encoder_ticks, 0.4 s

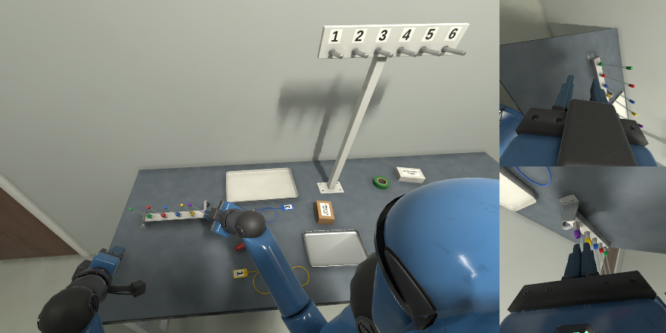R joints -6 -7 126 13 -67 -43, 535 -125 104, 75 28 -60, -58 72 -39, 6. L joints -9 -5 140 0 -87 52, 494 148 159, 73 -12 -67, 43 -69 58, 34. Torso joints 614. Base. Head -29 44. Camera 101 -39 744, 63 -34 -70, -48 -88 0
1984,1971,3483,2193,1281,1558,6,1942,1985,3640,2047,1061,2641,34,614,0,0,2048,1722,2554

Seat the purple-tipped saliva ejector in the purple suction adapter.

2003,1991,3455,2221,1287,1539,6,1942,1985,3640,2047,1061,2641,34,614,0,0,2048,1723,2554
